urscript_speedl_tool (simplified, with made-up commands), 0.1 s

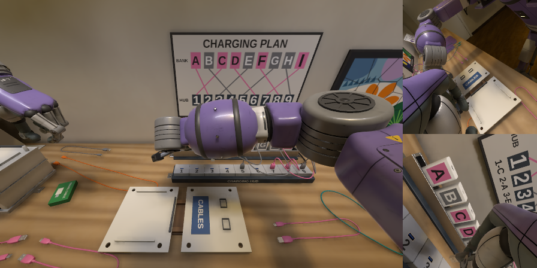R 37 327 383, 59 81 7, 3 -11 99, 0, tips 14 38 125, 16 55 126, 6 45 63, -10 43 56. L -341 188 259, 0 100 0, -99 0 15, 15, tips 17 -26 106, 17 -68 108, 6 -43 74, -10 -40 66. Base. Head 0 33. Camera 441, 0 54 84, 100 0 0

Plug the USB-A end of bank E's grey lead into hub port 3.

right: speedl(in_tool([0.000, 0.000, 0.000, 0.00, 0.00, 0.00]), a=5)
right: rq_move(255)
right: set_thumb([0.000, 0.000, 0.000])
right: set_index([0.000, 0.000, 0.000])
right: set_middle([0.000, 0.000, 0.000])
right: set_ring([0.000, 0.000, 0.000])
left: speedl(in_tool([0.000, 0.000, 0.000, 0.00, 0.00, 0.00]), a=5)
left: rq_move(216)
left: set_thumb([0.000, 0.000, 0.000])
left: set_index([0.000, 0.000, 0.000])
left: set_middle([0.000, 0.000, 0.000])
left: set_ring([0.000, 0.000, 0.000])
set_base([0.000, 0.000, 0.00])
set_head([0.00, 0.00])
